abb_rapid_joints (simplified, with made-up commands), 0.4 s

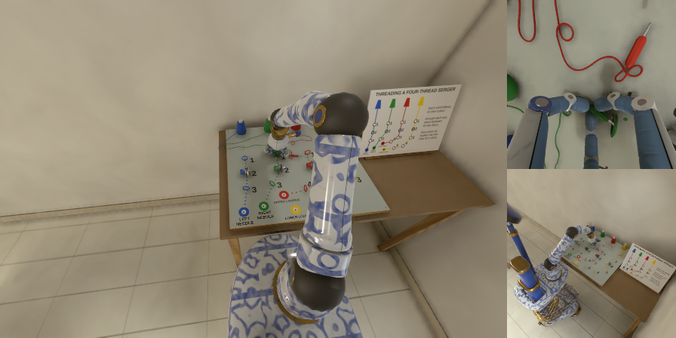R joints 17 39 20 96 -32 35 -137, 621 -43 785, 27 -10 -96, -89 35 -29, 10, tips 0 -12 131, 12 6 132, -12 6 132. Torso joints 412. Base. Head -7 51. Camera 15 142 1430, 62 -7 -78, -11 -99 0
MoveAbsJ [16.9,38.6,20.5,95.8,-31.8,35.2,-136.6], v10, fine, tool0;
g_MoveTo 10.2;
Set_thumb [0.0,-12.4,131.4];
Set_index [12.2,6.4,132.0];
Set_middle [-11.6,6.3,131.9];
Set_torso [411.8];
Set_base [0.0,0.0,0.0];
Set_head [-6.6,51.4];

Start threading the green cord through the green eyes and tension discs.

MoveAbsJ [18.4,40.5,22.2,88.7,-30.3,40.4,-140.4], v100, fine, tool0;
g_MoveTo 7.5;
Set_thumb [0.0,-12.2,131.3];
Set_index [10.3,6.2,130.6];
Set_middle [-9.4,5.8,130.9];
Set_base [0.1,-0.1,0.0];
